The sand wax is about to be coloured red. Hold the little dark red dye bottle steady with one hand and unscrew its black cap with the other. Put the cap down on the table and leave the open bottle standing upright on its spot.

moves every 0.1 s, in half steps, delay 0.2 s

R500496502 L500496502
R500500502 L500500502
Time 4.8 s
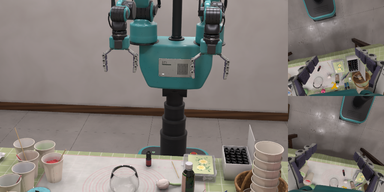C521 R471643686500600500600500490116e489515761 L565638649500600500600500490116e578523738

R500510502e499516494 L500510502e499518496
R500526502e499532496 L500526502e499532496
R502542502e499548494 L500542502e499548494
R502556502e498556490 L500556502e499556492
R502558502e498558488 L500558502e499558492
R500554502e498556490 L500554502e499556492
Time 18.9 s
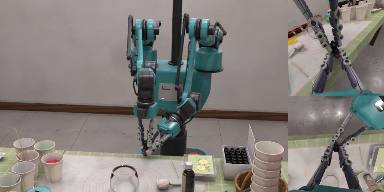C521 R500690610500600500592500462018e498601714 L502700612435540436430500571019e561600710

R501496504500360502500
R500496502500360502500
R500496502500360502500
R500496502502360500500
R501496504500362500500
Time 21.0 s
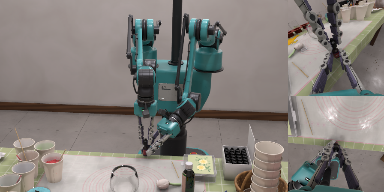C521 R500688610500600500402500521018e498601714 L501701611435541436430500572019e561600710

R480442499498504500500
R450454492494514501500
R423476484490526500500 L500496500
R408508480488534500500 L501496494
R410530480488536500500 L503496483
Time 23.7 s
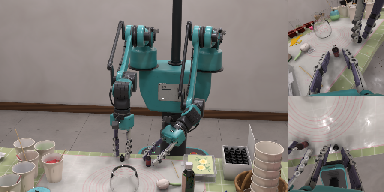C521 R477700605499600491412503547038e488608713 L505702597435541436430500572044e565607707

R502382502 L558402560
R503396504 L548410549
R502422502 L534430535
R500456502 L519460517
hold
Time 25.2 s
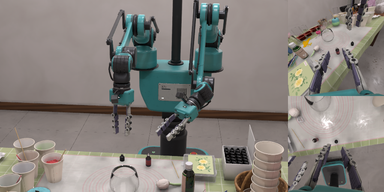C521 R477675605499600491412503547038e489596717 L519682610435541436430500572044e572583715

done
